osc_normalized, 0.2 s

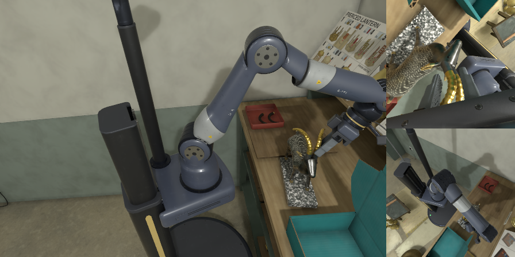R 397 -201 257, -47 25 -85, -75 -62 23, 33. Base. Camera -132 -596 792, 24 77 -59, 93 -37 -10

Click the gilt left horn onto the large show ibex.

[0.066, -0.036, 0.133, -0.017, -0.034, 0.000, 0.40, 0.000, 0.000, 0.000]
